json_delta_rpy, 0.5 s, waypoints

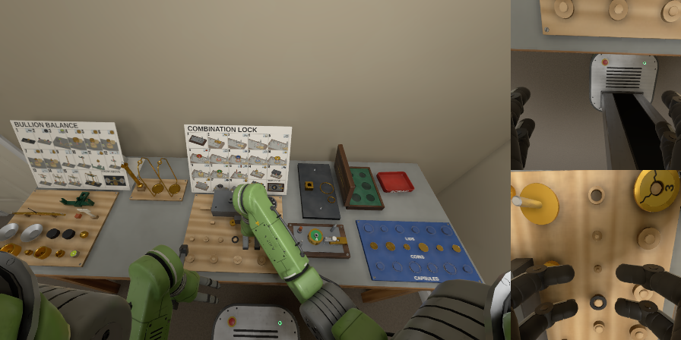R 380 19 64, 0 -1 -100, -100 1 0, 36, tips 19 -26 131, 18 26 131, -18 26 131, -18 -26 131. L 188 187 121, 0 0 -100, 0 -100 0, 126, tips 18 74 147, 18 -74 147, -18 -74 147, -18 74 147. Base. Camera 105 2 797, 61 1 -79, 2 -100 0

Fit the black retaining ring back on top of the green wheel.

{"right": {"position": {"x": -1.1, "y": 82.9, "z": -15.4}, "rotation": {"roll": 0.7, "pitch": -0.1, "yaw": 0.0}, "grip": 0.29, "thumb": {"thumb_x": 0.0, "thumb_y": 0.0, "thumb_z": 0.1}, "index": {"index_x": 0.0, "index_y": 0.4, "index_z": 0.1}, "middle": {"middle_x": 0.0, "middle_y": 0.5, "middle_z": 0.1}, "ring": {"ring_x": 0.0, "ring_y": -0.5, "ring_z": 0.1}}, "left": {"position": {"x": 0.2, "y": 0.6, "z": -0.2}, "rotation": {"roll": -0.1, "pitch": 0.0, "yaw": 0.0}}, "base": {"forward": -0.2, "left": -0.1, "turn_left": 0.0}}
